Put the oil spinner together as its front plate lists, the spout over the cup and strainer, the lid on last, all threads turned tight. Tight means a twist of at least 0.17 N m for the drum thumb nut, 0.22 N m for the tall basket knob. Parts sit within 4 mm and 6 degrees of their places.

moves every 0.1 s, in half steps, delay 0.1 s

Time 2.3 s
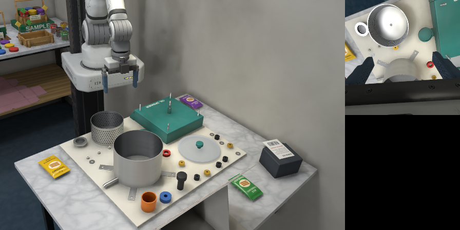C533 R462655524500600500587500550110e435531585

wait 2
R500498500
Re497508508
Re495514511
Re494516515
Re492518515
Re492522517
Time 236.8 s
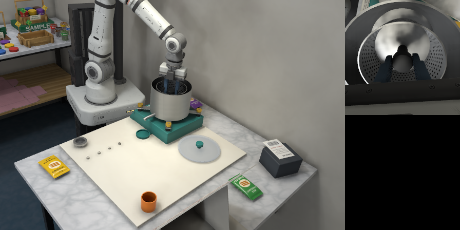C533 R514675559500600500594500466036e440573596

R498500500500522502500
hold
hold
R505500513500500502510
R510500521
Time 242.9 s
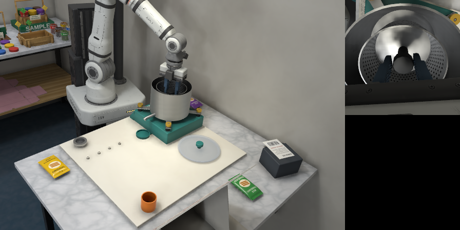C533 R514675560500600500589500454039e440573596

R506500499
R523500525
R529500542
R522500537
R506500519
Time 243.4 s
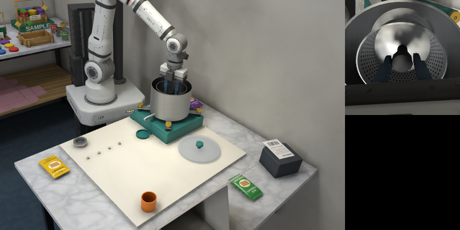C533 R515675560499600500589501454039e442573596

R485500488
R472500467
R475500459
R484500468
R503500494
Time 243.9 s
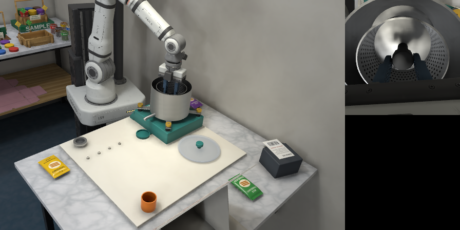C533 R512675557500600500589500454039e440573596

R520500520
R528500539
R525500541
R508498521
R489498495
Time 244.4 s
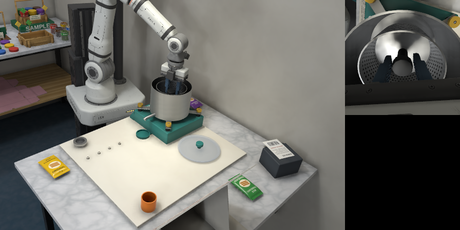C533 R515676561499600500589501454039e442573596

R473500471
R473500459
R482500466
R498500486
R518500516
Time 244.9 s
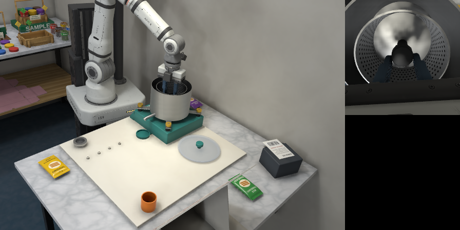C533 R512675556500600500589500454038e440573596

R528500539
R525500541
R513500528
R492500499
R475500475
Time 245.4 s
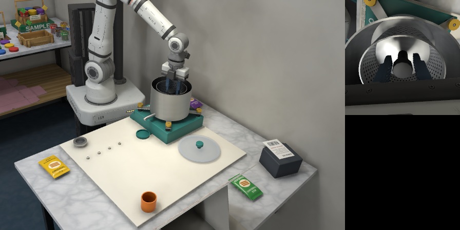C533 R516676562499600500589500454038e442573596

R472500461
R478500461
R496500483
R515500510
R526500535
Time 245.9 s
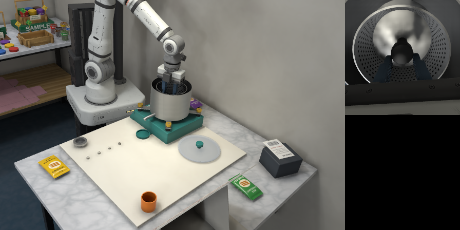C533 R512676555500600500589500454038e441573595

R527500543
R515500530
R497498508
R478498479
R472500461
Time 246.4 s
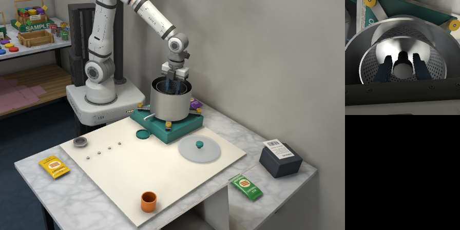C533 R516676562499600500589500454038e441573597

R475500459
R487500472
R508500503500500502500
R525500529
R522500537
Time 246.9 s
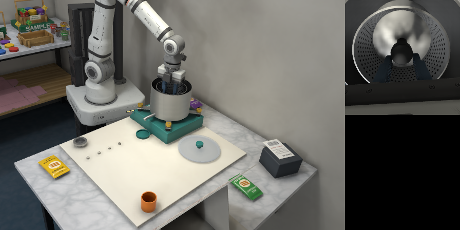C533 R512676556500600500589500454039e441573595

R513500530
R501500506
R492500485
R492500483
R497500494
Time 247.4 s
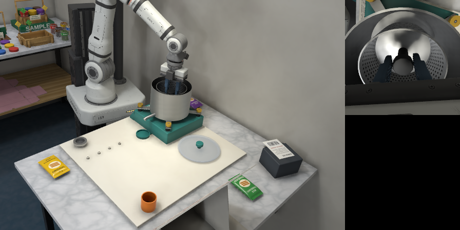C533 R514676560500600500589500454038e441573596

hold
hold
R500500500500500500495
hold
hold
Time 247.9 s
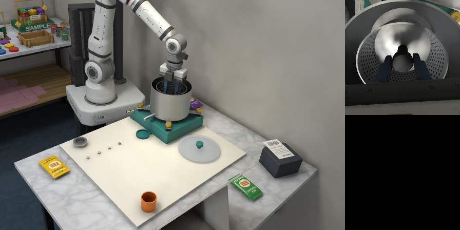C533 R514676559500600500589500454038e441573596

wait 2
R500500500500504500500
R500500500500510500500
R500500500500524500500
R500500500500534500500
R500500500500542500500
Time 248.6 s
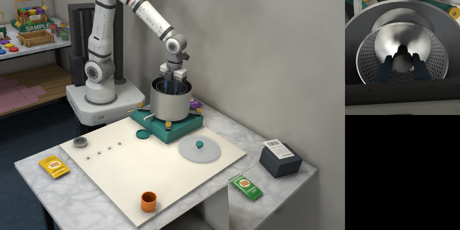C533 R514676559500600500584500445037e441573596

R500500500500546500500
R500500500500546500500
R500500500500542500500
R500500500500528500500
hold
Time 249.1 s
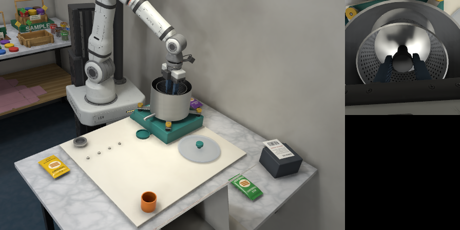C533 R514676559500600500558500419037e441573596

hold
R500500500500502500530
hold
hold
hold
hold
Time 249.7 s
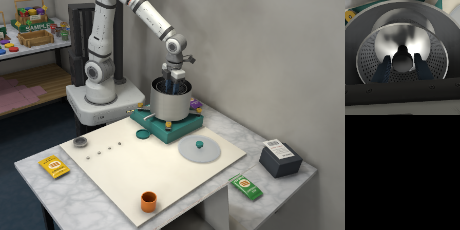C533 R514676559500600500556500417047e441573596

hold
hold
hold
R498496500
R498480500
R500458498500498500500
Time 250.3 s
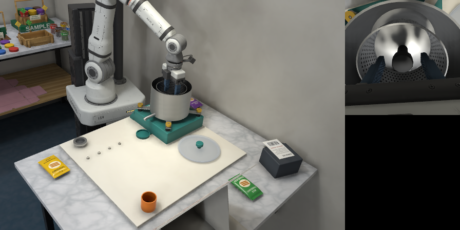C533 R514676559500600500556500417067e441573596

R499436488500494500500
R497424470500486500500
R493434441500470500500
R490456414500456500500
R488480396500450500500
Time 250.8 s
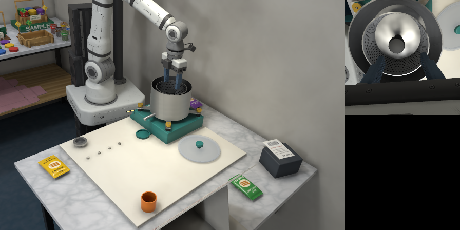C533 R513660553500600500565500424067e437572597

R486494392500446500500
R484502391500444500500
R485504389498444500500
R487508390498444500500
R486512392498446500500
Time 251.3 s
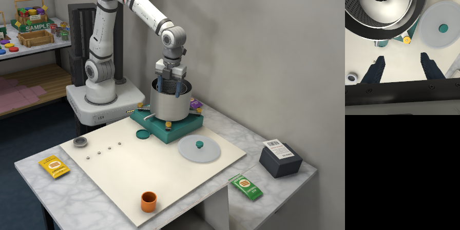C533 R509658524500600501593500464067e445574586

R486518392500446500500
R486522394500446500500
R486528396498446500500
R486532396498446500500
R486534398498448500500
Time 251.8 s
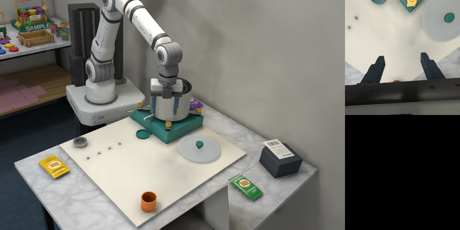C533 R505663496500600501599500513067e452581568

R488540398498448500500
R487544400498448500500
R487548402500450500500
R487552404500452500500
R489556406498452500500
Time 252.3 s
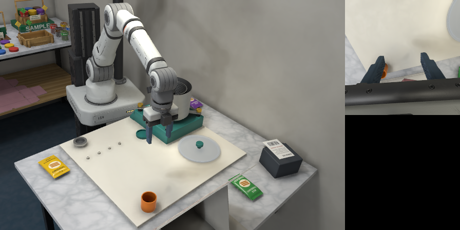C533 R502673469500600501582500557067e458594548

R488556408498452500500
R488556408498454500500
R488558408498454500500
R488556410498454498500
R491548424500460498500
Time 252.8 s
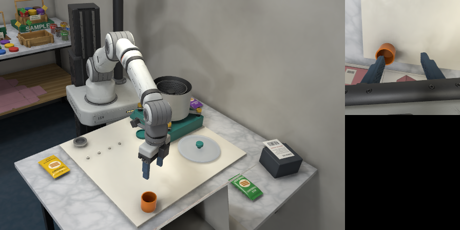C533 R498688444499600500551500586067e461614528

R491536443500470500500
R496518469498484500500
R499504490
hold
hold
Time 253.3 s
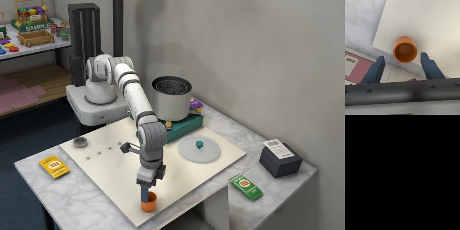C533 R497696432500600500530500595067e462631518

R504526502
R507550507
R507560507
R504550504
R500528502
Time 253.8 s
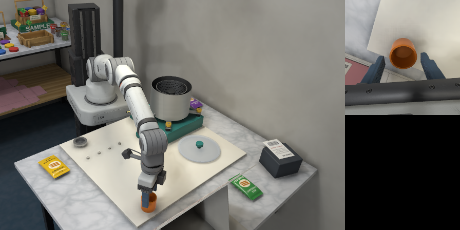C533 R498704433500600500531500595067e463632518

hold
hold
R500500500500500500479
R500500500
hold
hold
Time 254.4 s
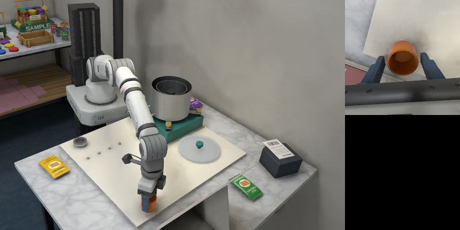C533 R498708433500600500531500595063e463633517

hold
hold
hold
R500500500500500500494
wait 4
R494482515500496500500
R490466535500492500500
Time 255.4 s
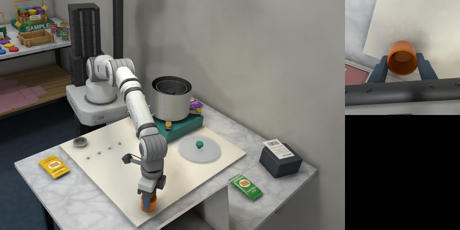C533 R498708433500600500530500595051e463633517

R482464568500486500500
R475482594500480500500
R471494607500476500500
R471498609502474500500
R471500609502476502500
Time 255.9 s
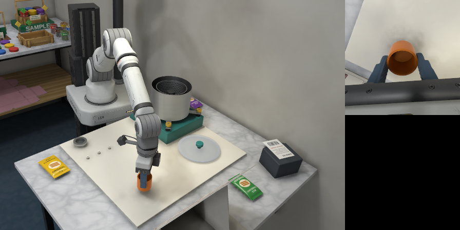C533 R492703454500600499514501599051e459609531

R469500609502476502500
R469500609502476500500
R471500609502476500500
R471500607502476500500
R471498607500476500500
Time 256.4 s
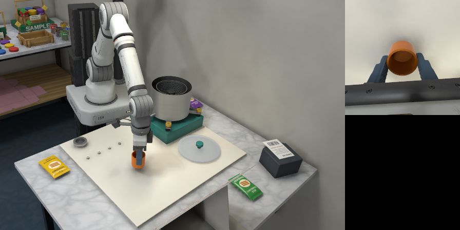C533 R485703483500600500492500600051e453591549

R471500607500476500500
R471500607502476500500
R471500607502476500500
R472500603502476500500
R476500590502480500500
